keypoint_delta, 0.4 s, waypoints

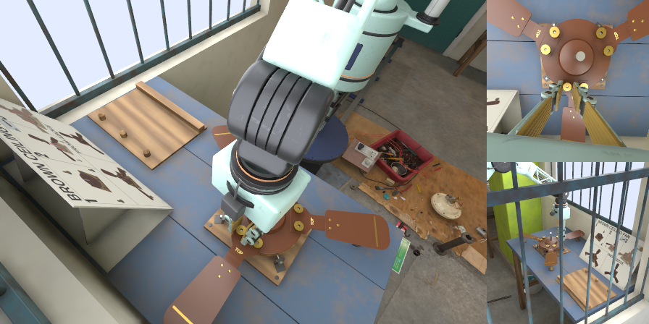R 60 516 196, 0 100 0, 73 0 -69, 26. Camera 610, 10 81 58, 99 -12 0

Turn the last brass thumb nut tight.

R493499503503501497496501503
